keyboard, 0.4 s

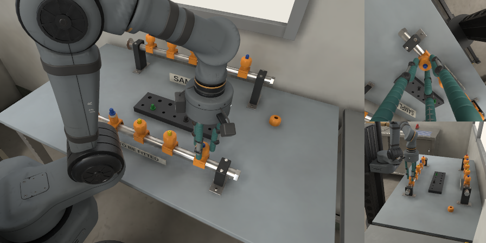R 57 489 385, 0 100 1, -43 0 -90, 37. Base. Camera 600, 0 71 70, 100 -1 0

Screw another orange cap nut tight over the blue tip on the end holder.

> e43 x4
